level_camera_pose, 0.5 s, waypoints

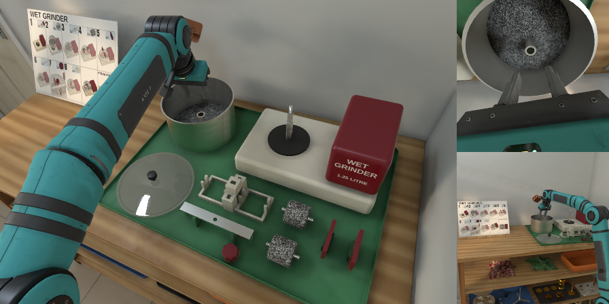R -146 525 690, 8 94 32, -97 0 23, 45. Base. Camera 667, -8 75 66, 99 10 0
R464631423508594532403500523045 B500500500

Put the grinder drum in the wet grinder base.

R463654423
